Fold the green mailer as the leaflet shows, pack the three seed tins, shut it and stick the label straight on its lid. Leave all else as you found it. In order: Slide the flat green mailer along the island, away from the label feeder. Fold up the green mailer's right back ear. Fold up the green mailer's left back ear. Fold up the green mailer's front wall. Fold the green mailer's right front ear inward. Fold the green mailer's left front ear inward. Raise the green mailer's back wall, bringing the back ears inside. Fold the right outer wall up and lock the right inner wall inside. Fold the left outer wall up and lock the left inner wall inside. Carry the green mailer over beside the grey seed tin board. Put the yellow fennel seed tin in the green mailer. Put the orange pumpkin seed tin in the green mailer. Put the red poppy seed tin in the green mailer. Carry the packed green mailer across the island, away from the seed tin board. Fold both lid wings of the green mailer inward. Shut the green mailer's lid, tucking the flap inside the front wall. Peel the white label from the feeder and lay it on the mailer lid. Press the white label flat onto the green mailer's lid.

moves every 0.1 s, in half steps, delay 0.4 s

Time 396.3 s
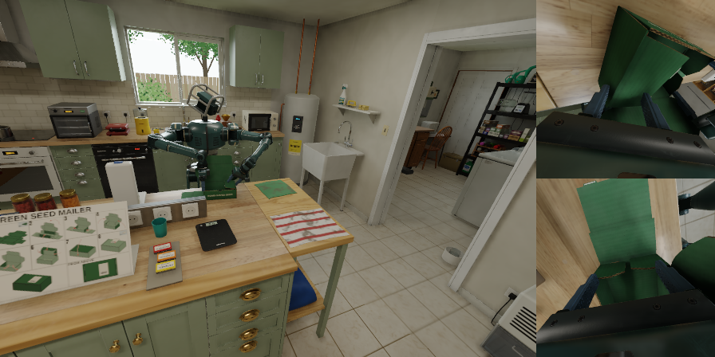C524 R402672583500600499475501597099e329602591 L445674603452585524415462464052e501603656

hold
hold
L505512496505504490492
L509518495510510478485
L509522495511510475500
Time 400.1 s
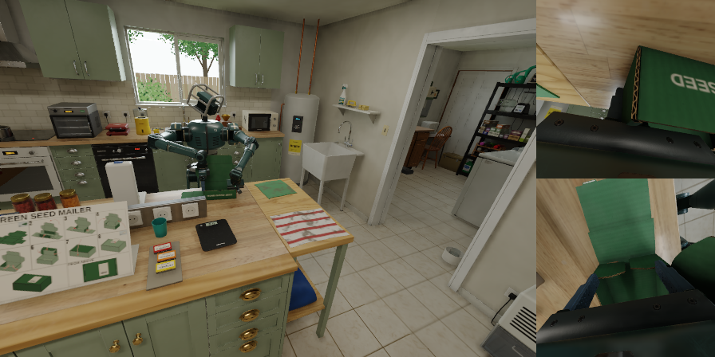C524 R402672584501600500476501597098e329602591 L451687601489584554402500480010e478609635

L500506506
hold
hold
R500506500 L500510503
R499488496501498502460 L500512503
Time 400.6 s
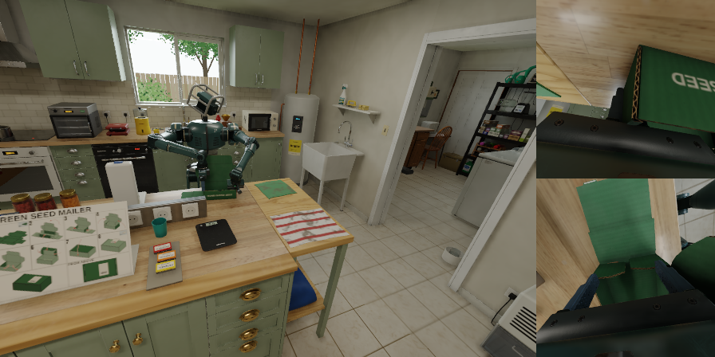C524 R402672584500600499476501597098e329602591 L451687601489582555402500480009e478609635

R491470474500498500460
R476460453500494500460
R449472449500470500460
R425490458500444500460
R411508476501432502460
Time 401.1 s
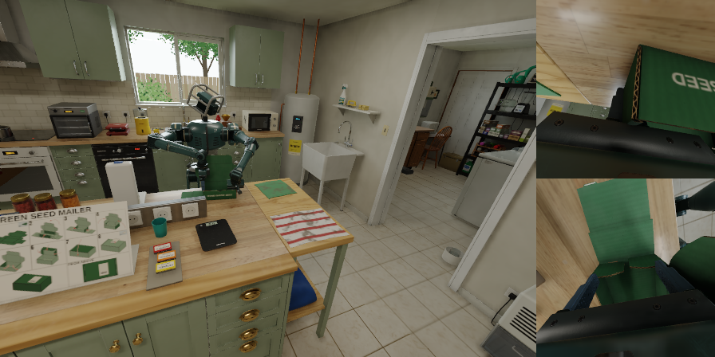C524 R401669582500600500475500597089e328601591 L451686601488582557402500479009e477610635

R409518488503428500460
R410528502503426500460e416512521
R417534513500426500460e420510526
R426542518500426500465e433514526
R439548515503426500500
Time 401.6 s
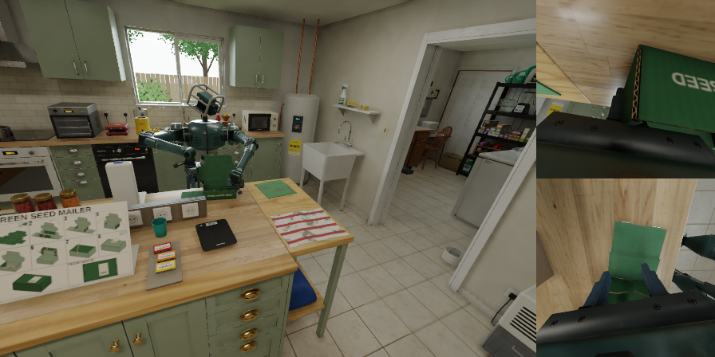C524 R381667573500600500433500575044e310601594 L451686601488581557402500479009e477610635

R460556508503428500500
R478560505501428502500
R491552502500438500500
R499542498500450500500
R502524496500472500500
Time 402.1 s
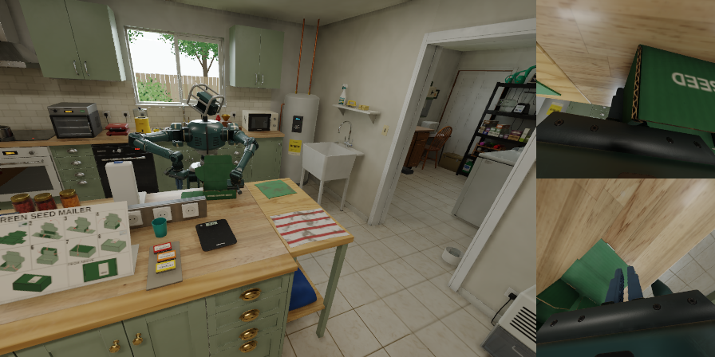C524 R362680577500600500400500509000e294606599 L451686601488581557402500479009e477610635

hold
hold
hold
hold
R502504496
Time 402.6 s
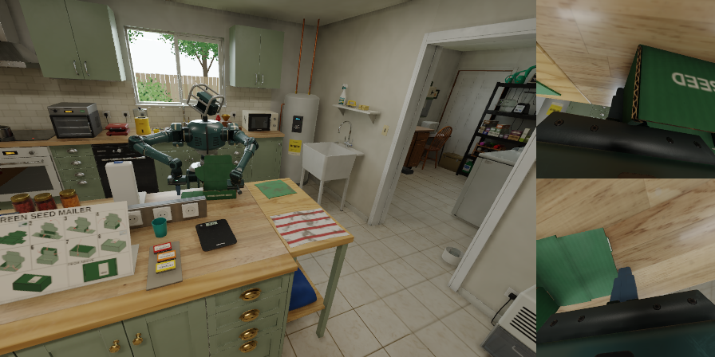C524 R362687578500600499402500479000e294609599 L451686601488581557402500479009e477610635

hold
R502504496
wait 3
R504516492500498500500
R507526486500496500500
R514520491
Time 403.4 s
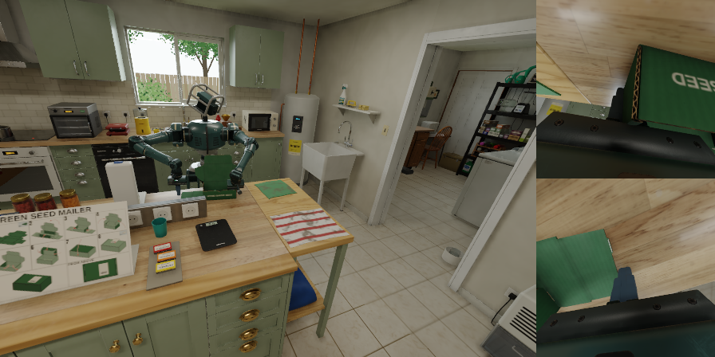C524 R362687577500600499402500479000e294610599 L451686601488581557402500479009e477610635

R519508497
R519510497
R514508498
R512498498501500504500
R513484497499500511500e527482488 Le492516496
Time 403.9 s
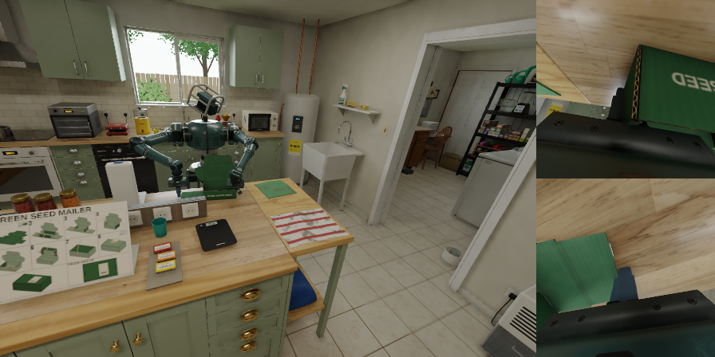C524 R363689576499600499402499478000e296611598 L451686601488581557402500479009e477610634

R517468499494498521500e541468484
R518456500493498529500 Le488512495
R524448503491500536500
R528446502490500540500
R532448504490498540500
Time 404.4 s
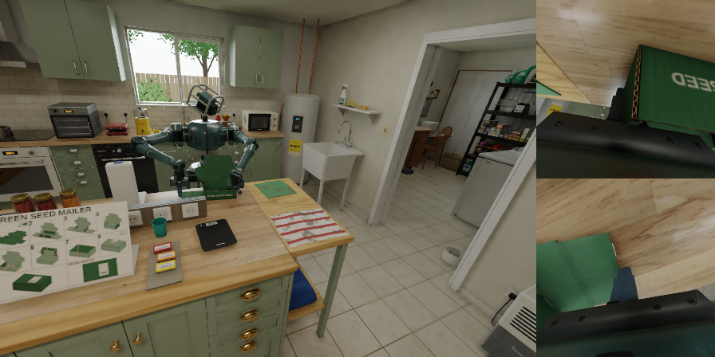C524 R365685576486599496404485478000e302608596 L451686600488582556402500479009e477610635

R535450504491500536500
R538456505492500528500
R531466503496500517500
R496486495502500490500
R458512488510500463500
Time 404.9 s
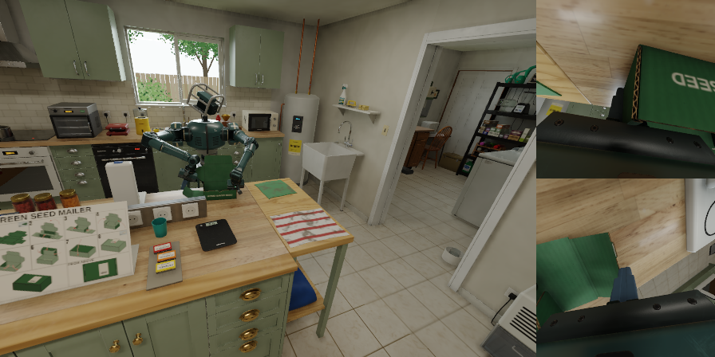C524 R370672578455589489414454480000e325599591 L451686600488582556402500479009e477609634

R442550487513500447500
R447582487515500443500
R468592493513500447500
R488582495509500458500
R497548497505500478500
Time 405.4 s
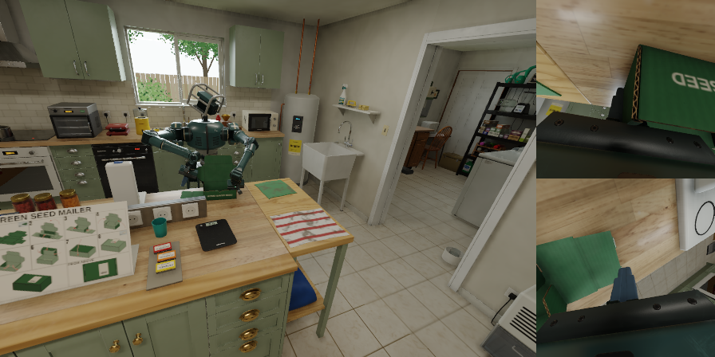C524 R366672576470595493407469479000e313599593 L451686600488582556402500479009e477609634

R500518497
R503502497500500497500
R502502499
hold
hold
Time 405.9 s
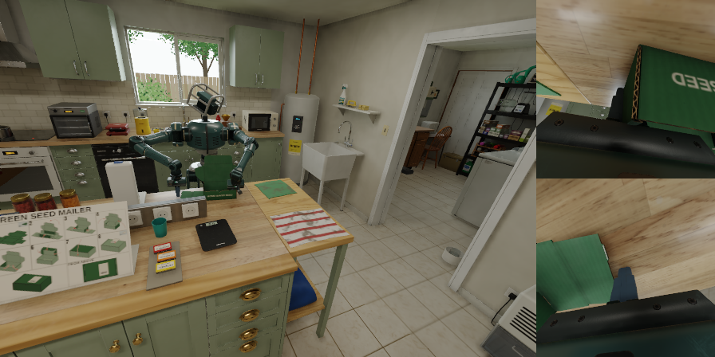C524 R362689575499600499403499477000e295610599 L451686600488582557402500478009e477609634

hold
R506508495
R513512494
R516510497
R518506500502498496500
R520496502506498479500
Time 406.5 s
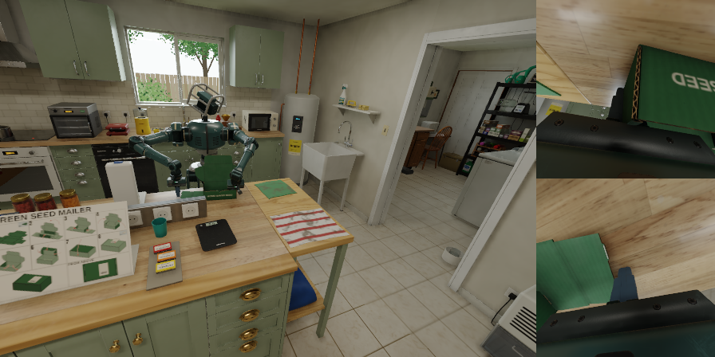C524 R362689575500600499403500478000e295610599 L451686600488582556402500478009e477609634

R518482503510500460500
R521468503513500450500
R524462503514500451510
R524460506518502456509
R523462509525502461522
